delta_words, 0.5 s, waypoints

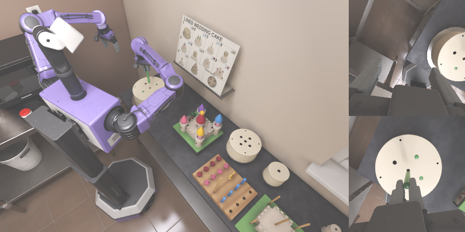R -191 789 992, 5 98 20, 98 -1 -19, 12. L -428 719 1141, 7 99 12, 85 0 -53, 94. Base. Camera 1073, -1 79 61, 100 2 0

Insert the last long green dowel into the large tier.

R left 33 down 24 away 49 tipaway 0 close 12 L right 0 tipaway 0 B500500500
